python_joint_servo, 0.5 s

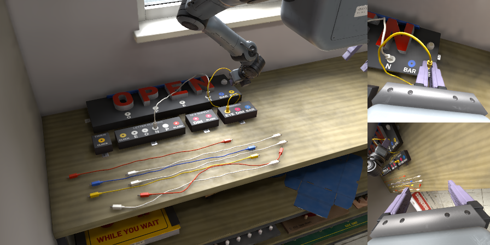R joints -53 50 34 132 -73 -5 -70, 210 -319 240, 13 51 -85, -18 -83 -53, 94. L joints 60 10 -123 78 -17 -58 -39, 494 23 64, 68 -1 -74, 4 -100 5, 11. Torso joints 627. Base. Camera -694 687 897, 74 -27 -62, -34 -94 0
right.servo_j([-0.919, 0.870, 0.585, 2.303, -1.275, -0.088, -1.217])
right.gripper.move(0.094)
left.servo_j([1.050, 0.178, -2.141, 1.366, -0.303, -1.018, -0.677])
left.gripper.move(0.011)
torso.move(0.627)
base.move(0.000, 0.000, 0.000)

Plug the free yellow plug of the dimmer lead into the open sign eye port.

right.servo_j([-0.919, 0.870, 0.586, 2.303, -1.275, -0.087, -1.218])
left.servo_j([1.025, 0.108, -2.222, 1.252, -0.245, -0.994, -0.712])
left.gripper.move(0.000)
